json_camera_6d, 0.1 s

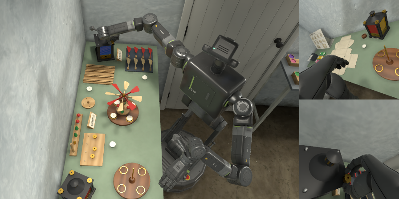R -270 -414 1906, -5 49 87, 44 -77 46, 23, tips 14 29 124, 24 67 125, 6 66 125, -10 40 59, -22 40 53. L 97 365 1273, -10 57 82, 74 -51 45, 96, tips 15 12 123, 21 -106 124, 4 -106 125, -13 -107 122, -28 -104 102. Base. Camera 1521, 10 -57 -81
{"right": {"position": [-0.270, -0.414, 1.906], "rotation": [-0.896, -0.409, 0.174, 0.441, -0.771, 0.459], "gripper": 0.023, "thumb": [0.014, 0.029, 0.124], "index": [0.024, 0.067, 0.125], "middle": [0.006, 0.066, 0.125], "ring": [-0.010, 0.040, 0.059], "little": [-0.022, 0.040, 0.053]}, "left": {"position": [0.097, 0.365, 1.273], "rotation": [-0.669, -0.644, 0.370, 0.737, -0.509, 0.446], "gripper": 0.096, "thumb": [0.015, 0.012, 0.123], "index": [0.021, -0.106, 0.124], "middle": [0.004, -0.106, 0.125], "ring": [-0.013, -0.107, 0.122], "little": [-0.028, -0.104, 0.102]}, "base": [0.000, 0.000, 0.000]}

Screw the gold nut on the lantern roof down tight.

{"right": {"position": [-0.269, -0.415, 1.907], "rotation": [-0.995, -0.047, -0.090, -0.001, -0.881, 0.473], "gripper": 0.027, "thumb": [0.013, 0.027, 0.124], "index": [0.024, 0.069, 0.125], "middle": [0.006, 0.069, 0.124], "ring": [-0.010, 0.040, 0.059], "little": [-0.021, 0.040, 0.053]}, "left": {"position": [0.097, 0.364, 1.272], "rotation": [-0.669, -0.644, 0.370, 0.736, -0.508, 0.448], "gripper": 0.096, "thumb": [0.015, 0.012, 0.123], "index": [0.021, -0.106, 0.124], "middle": [0.004, -0.106, 0.125], "ring": [-0.013, -0.107, 0.122], "little": [-0.028, -0.104, 0.102]}, "base": [0.000, 0.000, 0.000]}
